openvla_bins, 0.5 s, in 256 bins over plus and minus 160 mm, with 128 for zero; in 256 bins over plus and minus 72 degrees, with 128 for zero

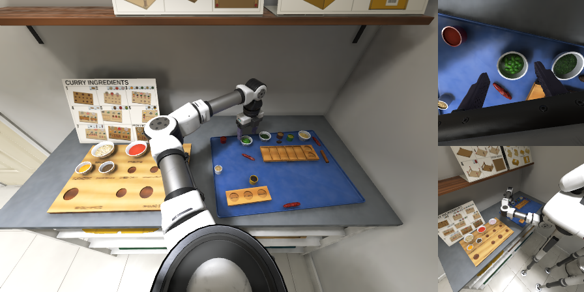R 131 -55 742, -1 68 74, 86 -37 35, 74. Base. Head 0 48. Camera 587, 0 -67 -74

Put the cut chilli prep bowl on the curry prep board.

130 139 141 128 129 129 173 128 128 128 128 128
